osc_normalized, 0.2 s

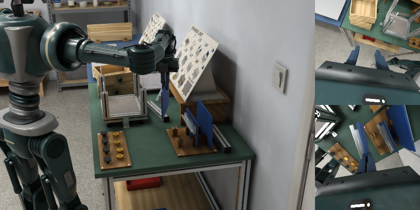R 364 -440 1071, 1 0 -100, 39 -92 0, 4. L 354 323 1151, 50 -41 -77, -64 -77 0, 46. Base. Camera -870 -1246 1641, 75 52 -41, 56 -83 -2

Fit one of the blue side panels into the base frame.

[0.015, 0.203, 0.259, -0.005, 0.002, -0.345, 1.00, 0.000, 0.000, 0.000, 0.000, 0.000, 0.000, 0.17, 0.000, 0.000, 0.000]
